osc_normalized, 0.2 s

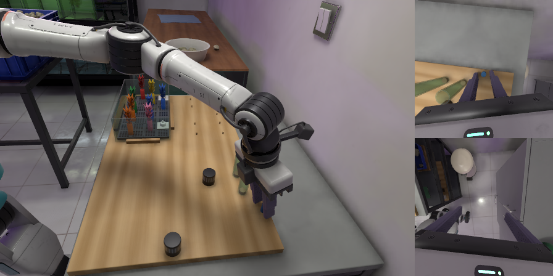R 460 -420 233, 0 0 -100, 0 -100 0, 128. L 670 158 43, 23 12 -97, 46 -89 0, 33. Base. Camera 542 -206 486, -3 81 -59, 100 8 6

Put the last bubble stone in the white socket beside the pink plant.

[0.000, 0.000, 0.000, 0.000, 0.000, 0.000, -1.00, 0.000, 0.000, 0.000, 0.000, 0.000, 0.000, 0.99, 0.000, 0.000, 0.000]
